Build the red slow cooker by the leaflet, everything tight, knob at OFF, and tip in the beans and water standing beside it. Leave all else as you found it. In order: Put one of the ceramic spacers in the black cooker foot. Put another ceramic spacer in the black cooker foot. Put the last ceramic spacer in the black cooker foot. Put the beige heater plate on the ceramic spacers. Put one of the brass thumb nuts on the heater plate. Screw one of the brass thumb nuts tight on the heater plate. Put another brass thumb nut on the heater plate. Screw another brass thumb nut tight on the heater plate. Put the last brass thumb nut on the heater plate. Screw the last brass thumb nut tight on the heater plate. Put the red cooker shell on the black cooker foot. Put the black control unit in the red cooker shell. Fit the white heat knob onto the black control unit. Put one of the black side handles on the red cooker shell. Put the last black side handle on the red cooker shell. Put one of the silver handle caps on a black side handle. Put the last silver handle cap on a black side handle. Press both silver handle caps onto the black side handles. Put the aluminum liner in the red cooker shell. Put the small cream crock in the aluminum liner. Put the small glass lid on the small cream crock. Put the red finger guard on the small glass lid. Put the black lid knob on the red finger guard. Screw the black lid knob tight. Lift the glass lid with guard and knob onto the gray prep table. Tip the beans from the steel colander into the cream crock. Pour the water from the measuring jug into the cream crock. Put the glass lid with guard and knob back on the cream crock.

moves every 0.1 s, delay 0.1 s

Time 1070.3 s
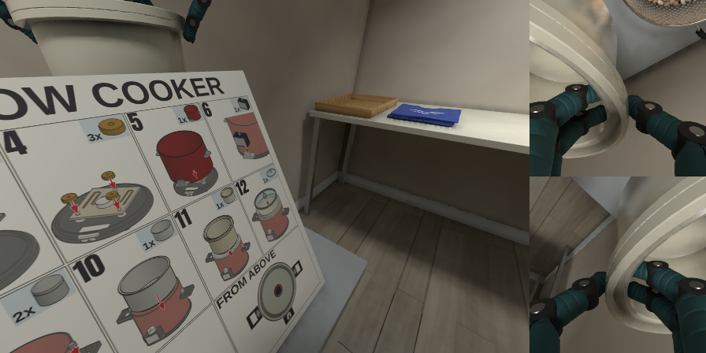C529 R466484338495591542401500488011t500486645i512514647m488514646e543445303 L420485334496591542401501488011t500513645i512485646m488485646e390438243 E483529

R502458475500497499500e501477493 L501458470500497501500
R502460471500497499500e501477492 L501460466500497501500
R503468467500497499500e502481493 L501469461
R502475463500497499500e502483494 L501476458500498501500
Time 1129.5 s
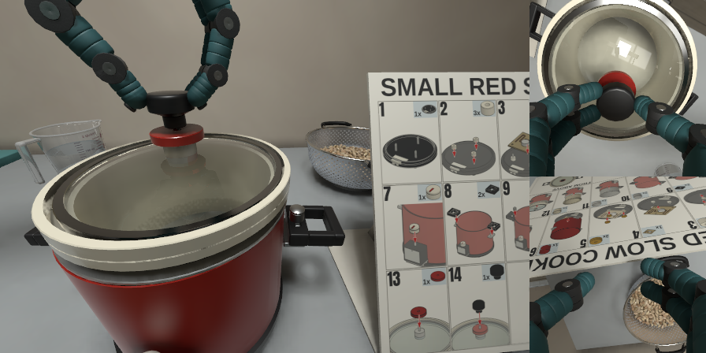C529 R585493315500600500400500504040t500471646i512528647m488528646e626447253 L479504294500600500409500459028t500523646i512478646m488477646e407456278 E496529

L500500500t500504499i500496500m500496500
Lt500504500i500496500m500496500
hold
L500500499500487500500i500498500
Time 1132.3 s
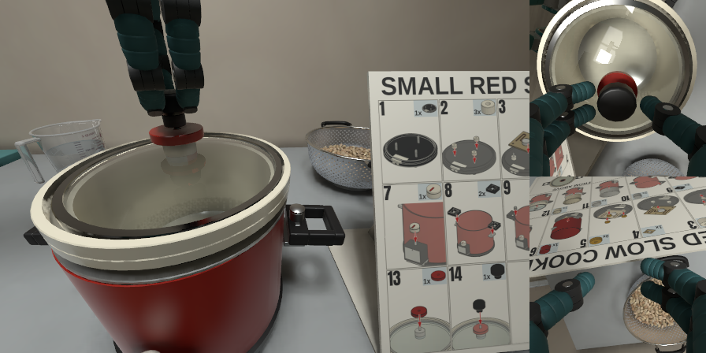C529 R585492315500600500400500504040t500471646i512528647m488528646e626447253 L479504294500600500436500576039t500529645i512472646m488472646e408435273 E496529

L499500499500440501500e504487496
L500500499500453500500t500496500
L501500500500477500500i500501500m500501500
L500500500500494500500t500492497i500506498m500507498
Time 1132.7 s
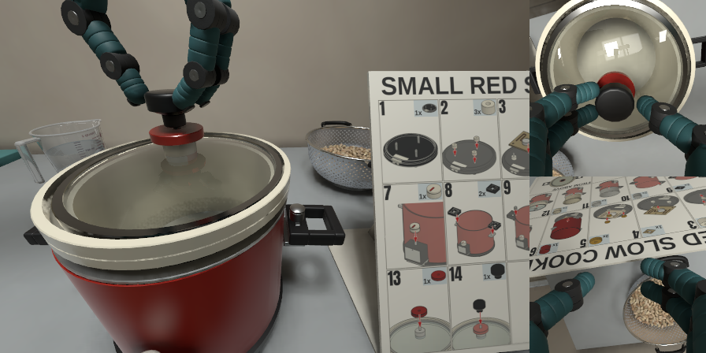C529 R585492315500600500400500504040t500471646i512528647m488528646e626447253 L479504294500600500401500517032t500525645i512477646m488476647e409431271 E496529

Lt500481493i500514495m500515495
Lt500480493i500516495m500517495
L500500500500513500500t500484495i500512497m500514496
L500501501500536500500t500486495
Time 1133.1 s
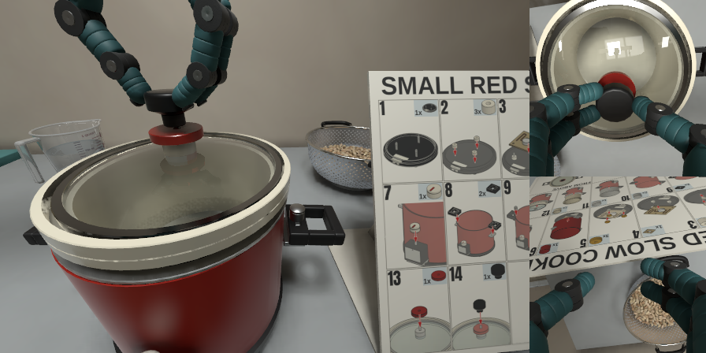C529 R585492315500600500400500504040t500471646i512528647m488528646e626447253 L479504294500600500401500513025t500521644i512480645m488478646e409432271 E496529

L501502502500554500500t500487495i500510497m500512496
L501502502500560499500t500489496i500509497m500511497
L501502501499560499500e499510504
L501502501500559500500t500490497i500507498m500509498
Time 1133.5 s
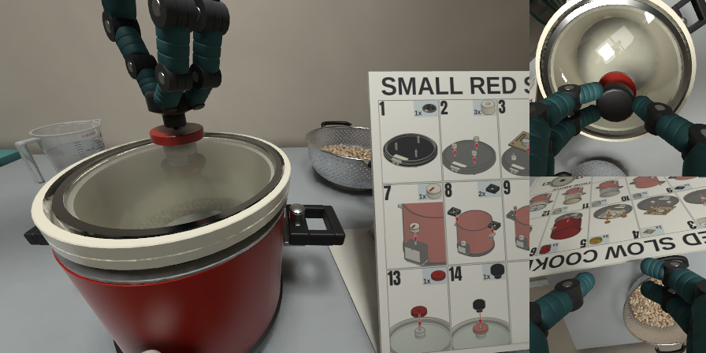C529 R585492315500600500400500504040t500471646i512528647m488528646e627447253 L479504294501600500437500578025t500521644i512480646m488478646e408436273 E496529

L502502501500559500500t500491497
L502502501500560500500
L502502500500560500500m500509498
L502502500500560500500t500492498i500506499e500509503
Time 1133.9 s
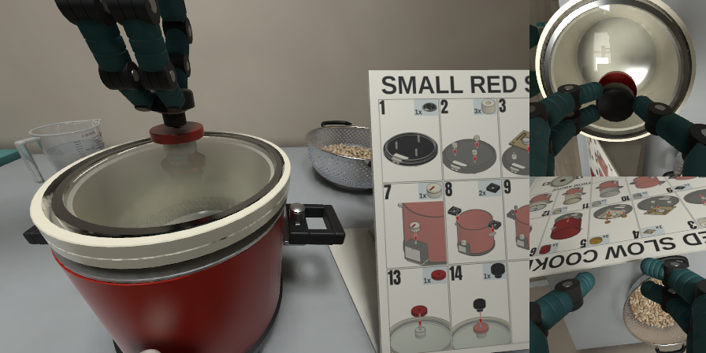C529 R585492315500600500400500504040t500471646i512528647m488528646e627447253 L479504295500600500519500598026t500521644i512479646m488478646e408441275 E496529

L502502500499560500500m500508498
L502502499499560500500
L502502499500560499500t500493498
L502502499500560499500t500494498i500505498m500507498e500508502
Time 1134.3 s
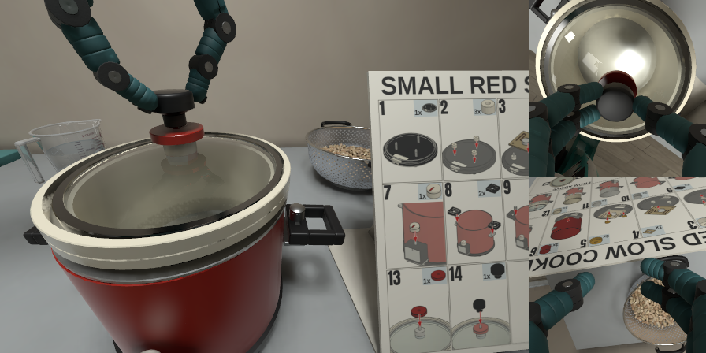C529 R585492315500600500400500504040t500471646i512528647m488528646e627447253 L480504295500600500582500557026t500521644i512479646m488478646e408444276 E496529

L501502498500560500500t500495498
L501502498499561500500t500495499i500504499m500506498
L501502498499560500500i500505499m500507498
L501502498500560499500t500491497i500507498m500509497e500507502
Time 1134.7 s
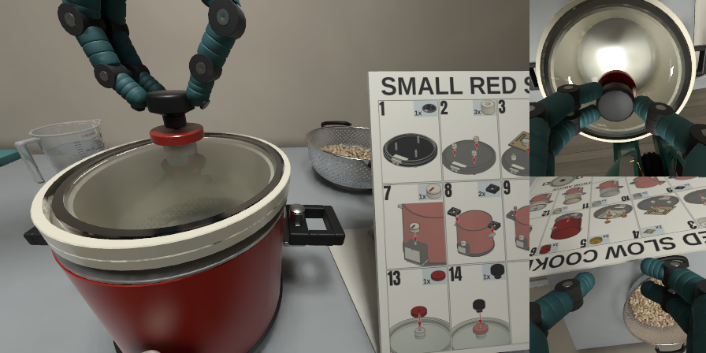C529 R585492315500600500400500504040t500471646i512528647m488528646e626447253 L480504294500600500597500474026t500522644i512479646m488478646e408448276 E496529

L500502498500560499500
L500502498500560500500
L500501498500560500500t500492498m500508498
L499502499499560500500e500507501
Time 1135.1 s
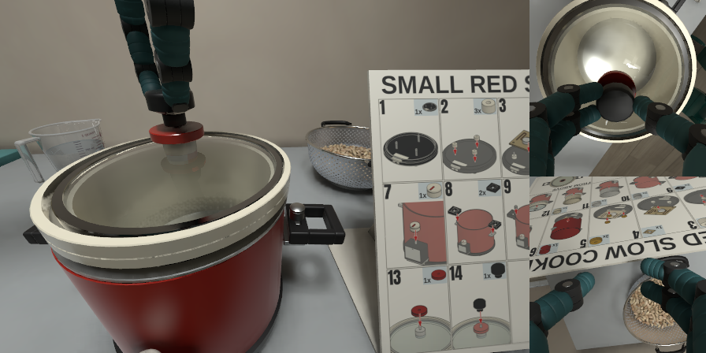C529 R585492315500600500400500504040t500471646i512528647m488528646e626447253 L480504294500600500532500405026t500521644i512479646m488478646e407451277 E496529

L499502499499561500500t500491497m500510497
L499501499500560500500
L499502500500559500500
L499501500500560500500e499506500
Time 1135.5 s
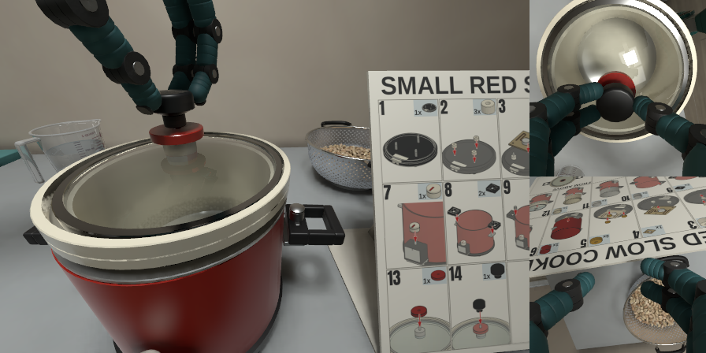C529 R585492315500600500400500504040t500471646i512528647m488528646e626447253 L479504294500600500457500410026t500521644i512479646m488478646e407454278 E496529

L499501500500548500500t500495499i500503499m500504499
L499500500500527500500t500499500i500500501m500500501
L500500500499510500500t500501500i500498500m500498500
Lt500503500i500497500m500497500
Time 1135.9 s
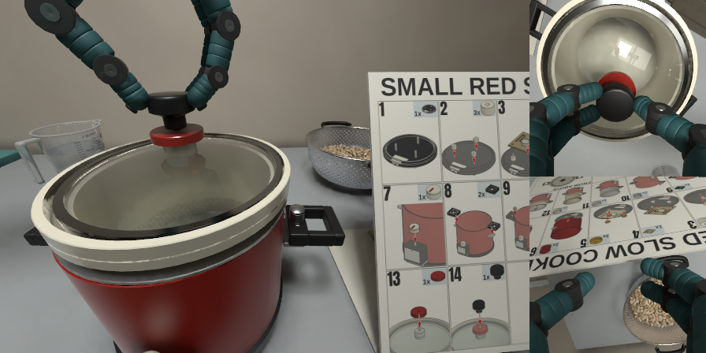C529 R585492315500600500400500504040t500471646i512528647m488528646e626447253 L479504294500600500410500455027t500522645i512479646m488477646e407456278 E496529

L500500500500500500500t500504500i500496500m500496500
Li500497500m500497500
Lt500503500i500497500
L501500500500487500500
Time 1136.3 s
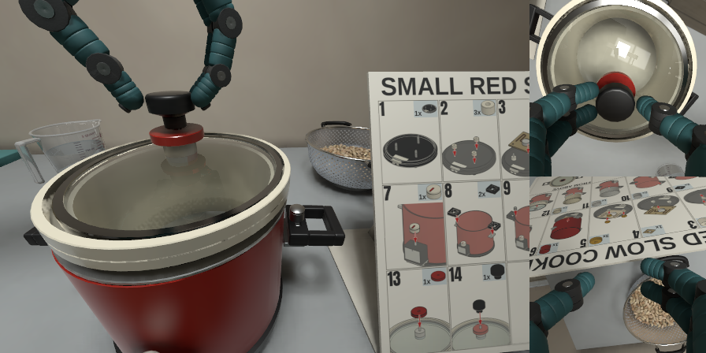C529 R585492315500600500400500504040t500471646i512528647m488528646e626447253 L479504293500600500410500457034t500526645i512475646m488474647e407456278 E496529

L501500500500463500500t500502500i500498500m500499500
L501500500500446500500
L501500500500441500500
L501500500500440501500t500501501e500490499
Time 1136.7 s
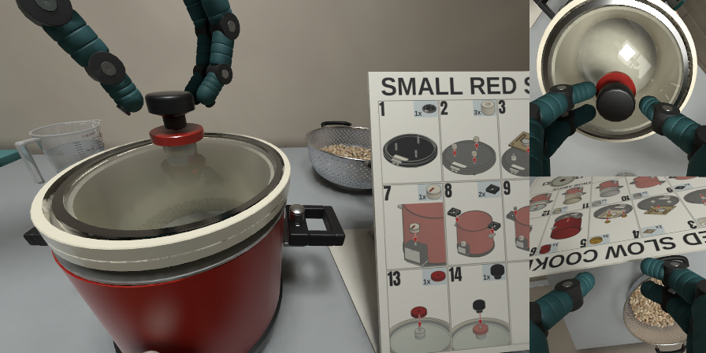C529 R585492315500600500400500504040t500471646i512528647m488528646e626447253 L479504293500600500438500421038t500528645i512473646m488473647e407455278 E496529

L501500500500440501500
L501500500500440500500
L501500501501440500500
L500500501500440500500
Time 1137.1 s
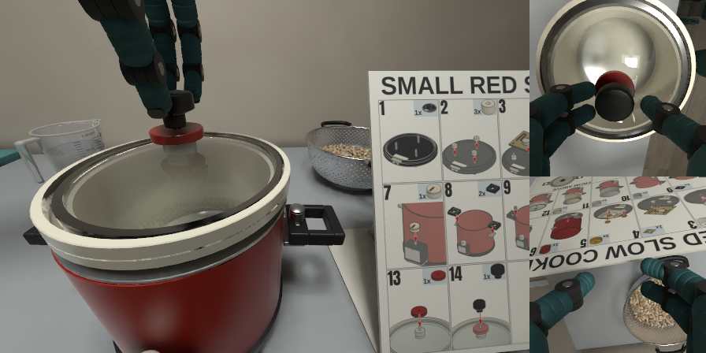C529 R585492315500600500400500504040t500471646i512528647m488528646e626447253 L480504294500600500532500405039t500529646i512473646m488472647e408451277 E496529

L500500501500440500500e501490498
L500500501500440500500
L500500501500440501500
L500501501500440501500
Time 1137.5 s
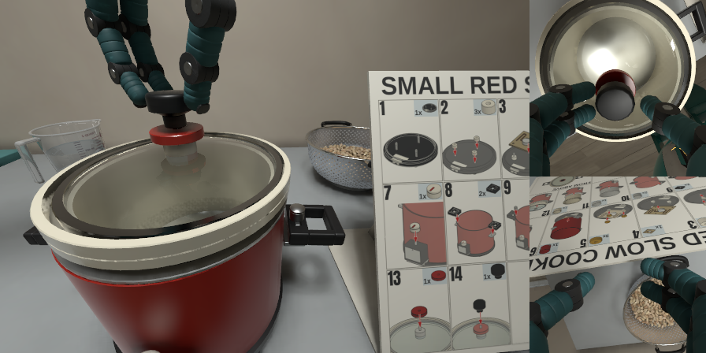C529 R585492315500600500400500504040t500471646i512528647m488528646e626447253 L480504294500600500589500454039t500529646i512473646m488472647e408448276 E496529

L500500501500440501500
L499499501500441500500
L499500501501441500500e499489496
L499500500501441500500
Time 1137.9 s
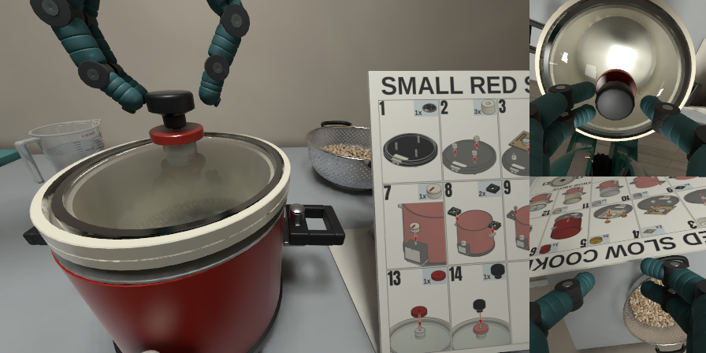C529 R585492315500600500400500504040t500471646i512528647m488528646e626447253 L480504294500600500587500549039t500529646i512473646m488472647e408444275 E496529

L499500500500440501500
L499501500499439501500
L499500500500440500500
L498500500501440500500e501488496
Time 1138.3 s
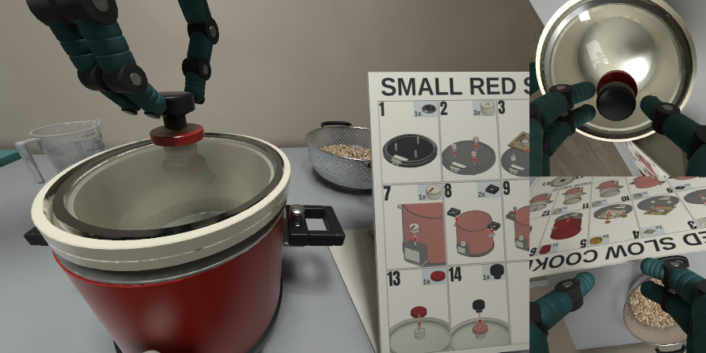C529 R585492315500600500400500504040t500471646i512528647m488528646e626447253 L479504294500600499517501599039t500529646i512473646m488472647e408440274 E496529

L499500499500440500500
L499500499500440500500
L499500499500440501500
L500500499500440501500t500494500i500504501m500505500
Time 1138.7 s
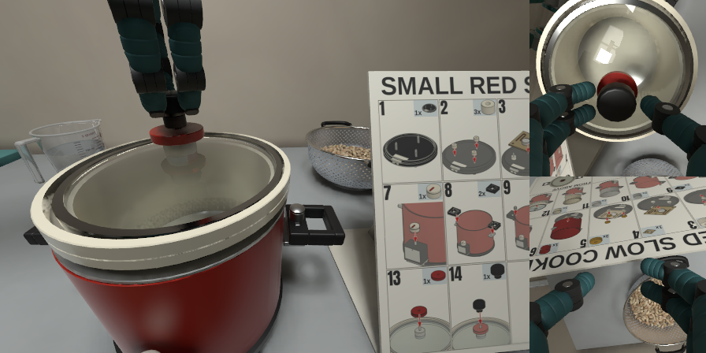C529 R585492315500600500400500504040t500471646i512528647m488528646e626447253 L479504294500600500444500583039t500529646i512473646m488472647e408436273 E496529

L500500499500441500500e503487495
L500500499500453500500i500504500m500505500
L500499499500476500500t500496499
Lt500492497i500506498m500506498
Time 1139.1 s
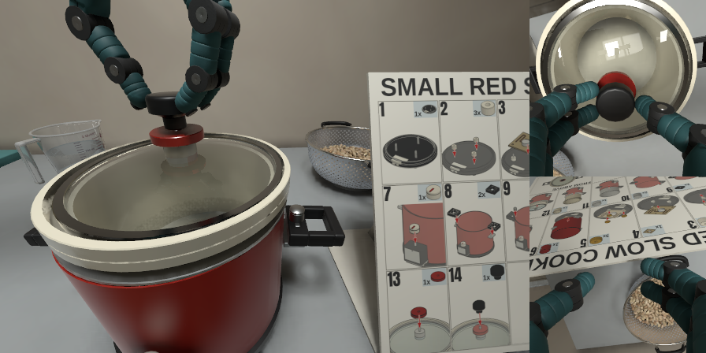C529 R585492315500600501400500504040t500471646i512528647m488528646e626447253 L479504294500600500401500512030t500524646i512476647m488476647e409432271 E496529

Lt500492497
Lt500495499i500503500m500504499
L500500501500513500500t500494499i500503500m500506499
L500501501500536500500t500493498i500504499
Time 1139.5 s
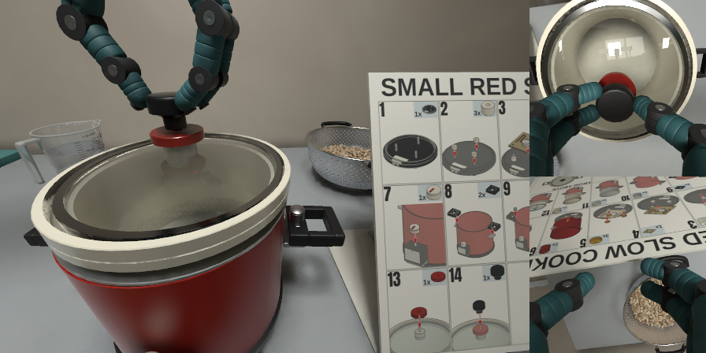C529 R585492315500600500400500504040t500471646i512528647m488528646e626447253 L479504294500600500401500512027t500522645i512479646m488477646e409432271 E496529

L500502502500553500500
L500502502500559499500t500495499i500503499m500505499
L501501501500560499500t500496499m500504499e498510504
L501501501500560500500i500502500
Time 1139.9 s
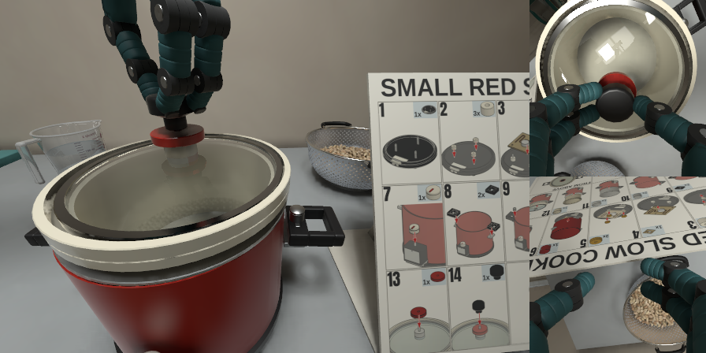C529 R585492315500600500400500504040t500471646i512528647m488528646e626447253 L479505294500600500429500570026t500522645i512479646m488477646e408436273 E496529

L502502501500560500500
L502501501500559500500t500496499m500503499
L502501500500559500500t500497499e500508503
L502502500500560500500i500502499
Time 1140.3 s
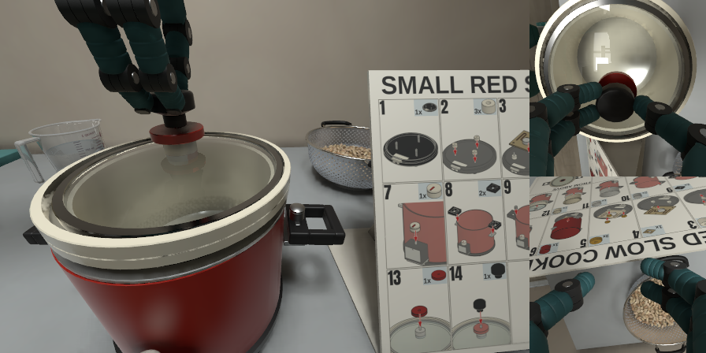C529 R585492315500600500400500504040t500471646i512528647m488528646e627447253 L479504295500600500507500600027t500522645i512478646m488477646e408440274 E496529

L502502499500560499500t500498499
L502501499499560499500t500497499m500504499
L502501499500560500500t500495499i500504499m500506499e501508502
L502501499500560500500t500491498i500506499m500508499
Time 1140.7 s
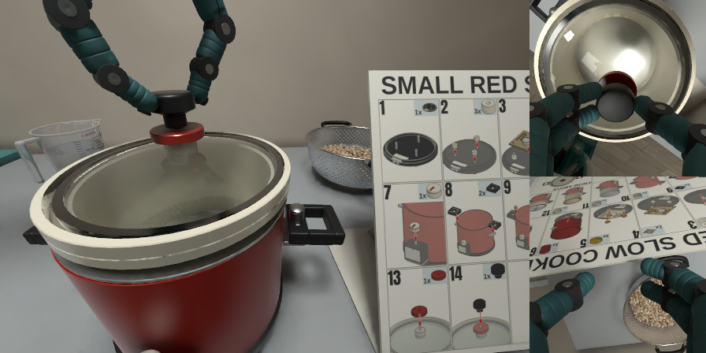C529 R585492315500600500400500504040t500471646i512528647m488528646e627447253 L480504295500600500581500558027t500522645i512479646m488477646e408444276 E496529

L501501498500561500500t500490497i500507498m500509498
L501502498499561500500t500491498i500506499m500508498
L500501498500560500500t500494498i500504499m500506498e499506502
L500501498500559499500t500496499i500502500m500504499
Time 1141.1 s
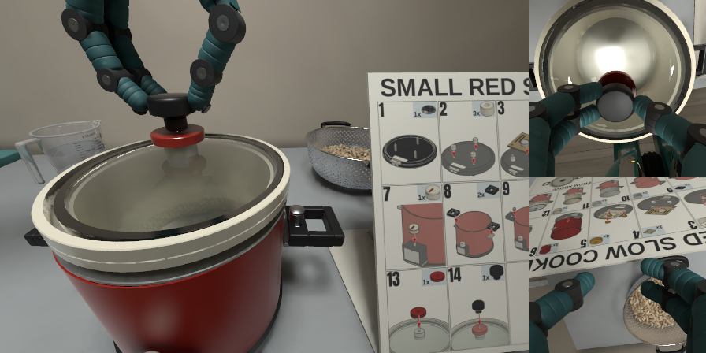C529 R585493315500600500400500504040t500471646i512528647m488528646e626447253 L480505294500600500596500473026t500521645i512479646m488477647e408448277 E496529

L499501498500560499500t500497499m500503499
L499501498500560500500t500498500i500501500
L499502499500559500500m500502500e500506501
L499501499499560500500t500499500i500501500
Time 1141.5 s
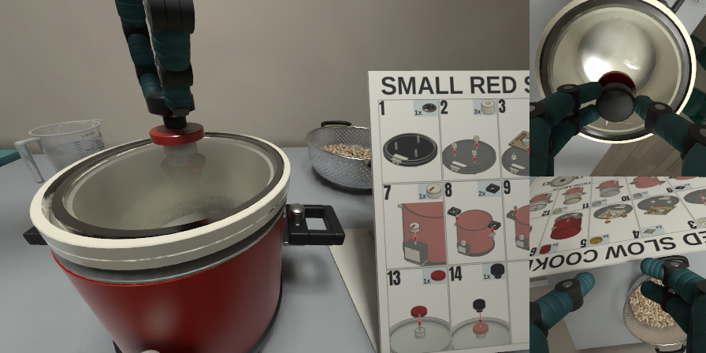C529 R585492315500600500400500504040t500471646i512528647m488528646e626447253 L480504294500600500542500409027t500522645i512479646m488477647e408451277 E496529

L498501499500560500500
L498502500500559500500i500500499
L498501500500560500500m500502500
L499501501500559500500e500505501
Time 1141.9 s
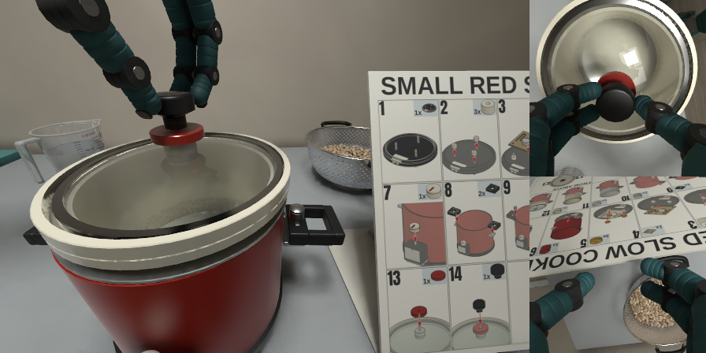C529 R585492315500600500400500504040t500471646i512528647m488528646e626447253 L480504293500600500447500415028t500523646i512478646m488477647e407455278 E496529

L499501501500547500500t500499500i500500501m500501500
L499499501500526500500t500499500i500501501m500500499
L500499500500510500500t500501500i500499500m500498500
Lt500503500i500498500m500497500
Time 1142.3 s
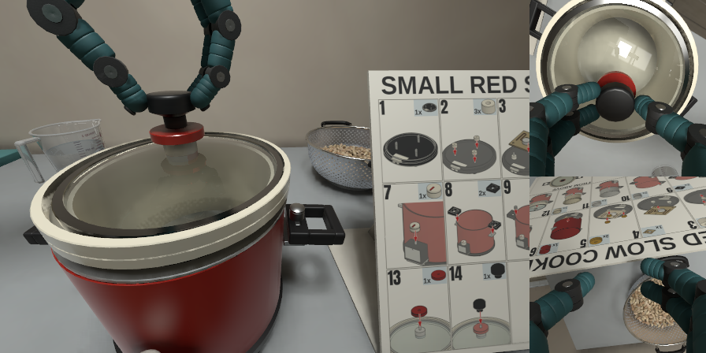C529 R585492315500600500400500504040t500471646i512528647m488528646e626447253 L479504294500600500411500455029t500523646i512477647m488477647e407456278 E496529

Lt500504500i500496500m500496500
Lt500505500i500496500m500496500
hold
Lm500499500
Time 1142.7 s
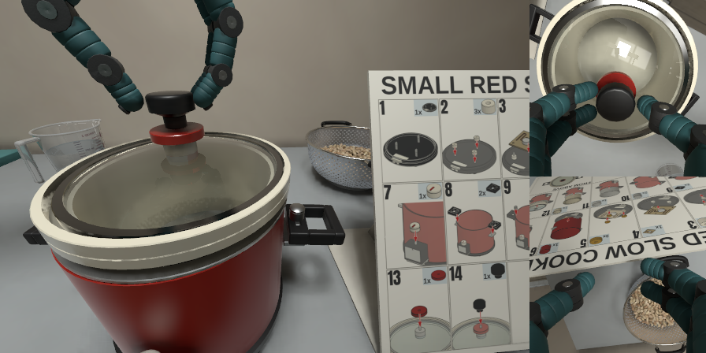C529 R585492315500600500400500504040t500471646i512528647m488528646e626447253 L479504293500600500410500457036t500527646i512474647m488473647e407456278 E496529

L500500501500497500500i500499500
L500500500500478500500
L501500499500456500500
L502500499500443500500
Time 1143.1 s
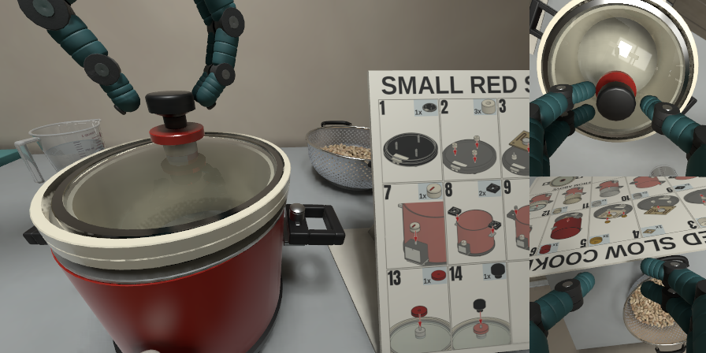C529 R585492315500600500400500504040t500471646i512528647m488528646e627447253 L479504294500600500416500446040t500529646i512472646m488472647e407455278 E496529

L501500500500441500500e501491499
L501500500500440500500
L501500500500439500500
L501500500500440500500
